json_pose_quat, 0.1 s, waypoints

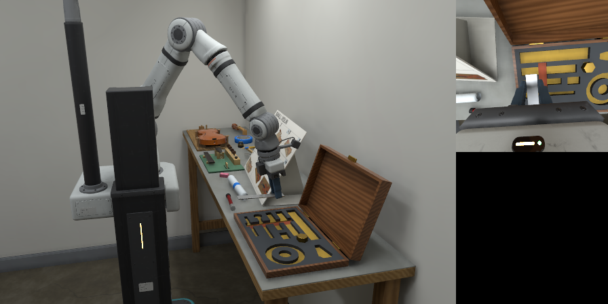R -247 -430 103, 2 -20 -98, -100 -5 -1, 23. Base. Camera -1338 -75 582, 94 -17 -29, -18 -98 -1
{"arm": {"position": [-0.247, -0.430, 0.103], "rotation": [0.066, 0.721, -0.685, 0.077], "gripper": 0.023}, "base": [0.000, 0.000, 0.000]}

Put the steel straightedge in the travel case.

{"arm": {"position": [-0.280, -0.446, 0.046], "rotation": [0.067, 0.719, -0.688, 0.072], "gripper": 0.001}}
